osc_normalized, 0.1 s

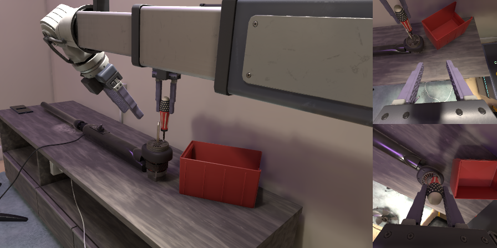R 804 -165 239, 0 0 -100, -90 -44 0, 33. L 699 41 292, -1 -63 -78, -100 1 0, 50. Camera 133 440 493, 65 -69 -32, -71 -70 6

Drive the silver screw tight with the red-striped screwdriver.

[0.000, 0.000, 0.000, -0.004, 0.004, -0.359, 0.97, 0.000, 0.000, 0.000, 0.000, 0.000, 0.000, -0.26]
